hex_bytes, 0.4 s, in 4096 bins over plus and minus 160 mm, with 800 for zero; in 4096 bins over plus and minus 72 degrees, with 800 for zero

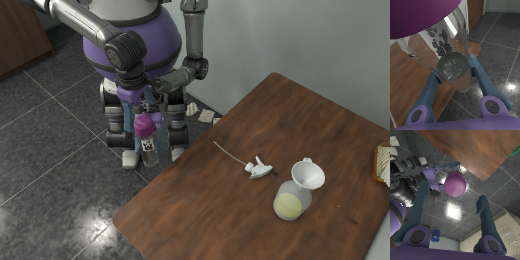R -151 588 513, 0 100 0, -41 0 -91, 100. L -150 759 505, -1 44 -90, -100 0 1, 50. Camera 908, 0 79 61, 100 0 0

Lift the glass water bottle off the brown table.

8108078DF8008008000F67FF7F08048097FE811978
